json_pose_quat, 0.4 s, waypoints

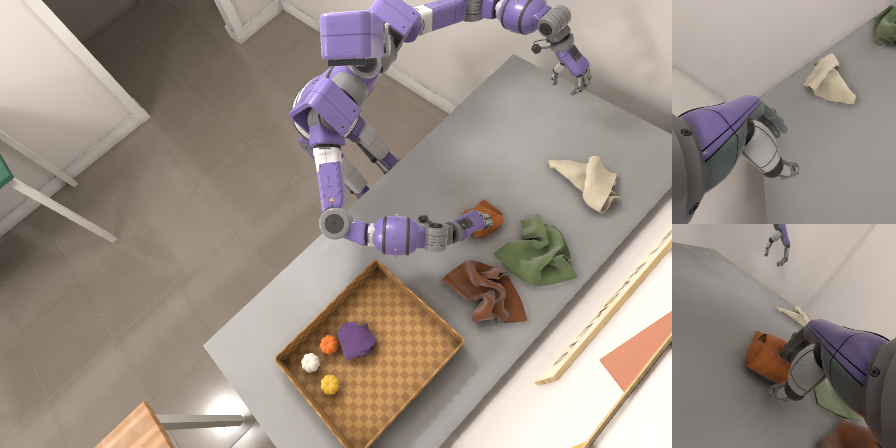R 560 -172 33, 15 28 -95, 44 84 31, 48, tips 15 15 125, 21 78 125, 4 78 125, -13 79 121. L 606 364 152, 0 0 -100, -99 17 0, 52, tips 14 -13 124, 21 -80 125, 4 -80 126, -13 -81 122. Base. Camera 696 -747 1311, -38 26 -89, 82 54 -19
{"right": {"position": [0.560, -0.172, 0.033], "rotation": [0.039, 0.236, 0.959, 0.154], "gripper": 0.048, "thumb": [0.015, 0.015, 0.125], "index": [0.021, 0.078, 0.125], "middle": [0.004, 0.078, 0.125], "ring": [-0.013, 0.079, 0.121]}, "left": {"position": [0.606, 0.364, 0.152], "rotation": [0.000, -0.645, 0.765, 0.000], "gripper": 0.052, "thumb": [0.014, -0.013, 0.124], "index": [0.021, -0.080, 0.125], "middle": [0.004, -0.080, 0.126], "ring": [-0.013, -0.081, 0.122]}, "base": [0.000, 0.000, 0.000]}

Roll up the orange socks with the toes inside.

{"right": {"position": [0.560, -0.169, 0.026], "rotation": [0.040, 0.235, 0.958, 0.159], "gripper": 0.037, "thumb": [0.015, 0.024, 0.124], "index": [0.021, 0.073, 0.125], "middle": [0.004, 0.075, 0.125], "ring": [-0.013, 0.072, 0.121]}, "left": {"position": [0.607, 0.364, 0.152], "thumb": [0.015, -0.014, 0.124], "ring": [-0.013, -0.080, 0.122]}}
